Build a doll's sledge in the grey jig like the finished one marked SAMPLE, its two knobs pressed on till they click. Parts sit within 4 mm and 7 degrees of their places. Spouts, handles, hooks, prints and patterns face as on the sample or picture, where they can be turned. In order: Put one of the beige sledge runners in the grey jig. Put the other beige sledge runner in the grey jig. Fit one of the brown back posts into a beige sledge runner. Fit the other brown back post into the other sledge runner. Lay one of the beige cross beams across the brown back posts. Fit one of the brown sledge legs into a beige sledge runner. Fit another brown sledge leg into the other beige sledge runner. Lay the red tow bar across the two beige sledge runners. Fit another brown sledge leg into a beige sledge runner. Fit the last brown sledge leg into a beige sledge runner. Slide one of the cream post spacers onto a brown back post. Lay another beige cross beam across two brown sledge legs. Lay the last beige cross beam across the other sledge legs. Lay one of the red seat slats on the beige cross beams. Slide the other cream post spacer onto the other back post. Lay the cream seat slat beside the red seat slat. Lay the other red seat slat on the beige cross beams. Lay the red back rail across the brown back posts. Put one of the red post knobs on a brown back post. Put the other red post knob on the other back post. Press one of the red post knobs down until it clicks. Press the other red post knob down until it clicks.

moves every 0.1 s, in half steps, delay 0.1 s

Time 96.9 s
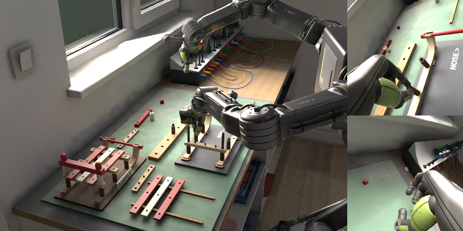C528 R508649630500600500488500599017t517524606i517570608m506543574r490540566l478539559e580583632 L516675548498600509537509407000t517463624i517446625m507455563r490457555l478458551e548618449

L502518496
hold
hold
L502508498
L502502498500500500500t501493498i501508497
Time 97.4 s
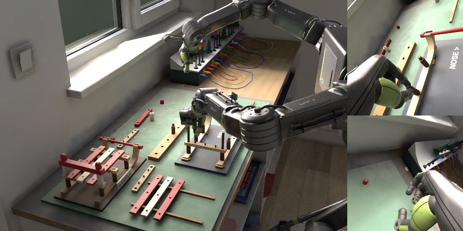C528 R508649630500600500488500599017t517524606i517570608m506543574r490540566l478539559e580583632 L516676548498600509537509407000t517463624i517445625m507455563r490457555l478458551e548619449

L502502498t500498499i500503499
L502502498t500501500i500499500
Lt500503500i500497500
Lt500504500i500496500
Lt500503500
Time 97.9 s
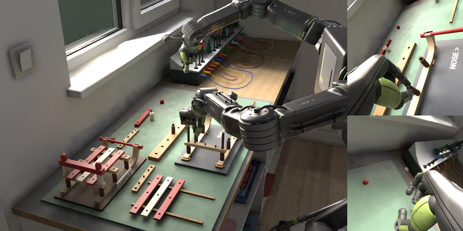C528 R508650630500600500488500599017t517524606i517570608m506543574r490540566l478539559e580583632 L516675548498600509537509407000t516465624i517444626m507455563r490457555l478458551e548619449

hold
hold
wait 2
L502494500
L500480500t500498500i499498500m500500502r500501501l500501501
